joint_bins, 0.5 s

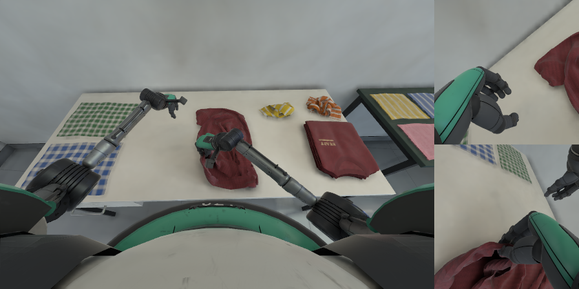R joints 16 17 -48 98 29 -56 -11, 386 55 925, 4 4 -100, 54 84 5, 0, tips 15 42 125, 22 55 127, 2 50 126, -13 47 122, -27 49 109. L joints 33 28 -37 78 20 -53 31, 603 213 971, 9 0 -100, -100 0 -9, 36, tips 15 -21 124, 21 -72 125, 4 -73 125, -12 -73 122, -27 -75 109. Torso joints 454. Base. Head 0 57. Camera 70 0 1500, 54 0 -84, 0 -100 0

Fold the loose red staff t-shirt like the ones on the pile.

116 144 150 147 120 132 150 1 128 128 128 128 128 128 128 128 128 128 128 128 128 128 128 128 128 128 128 128 128 128 96 128 128 128 128 128 128 128 128 128 128 128 128 128 128 128 128 128 128 128 128 128
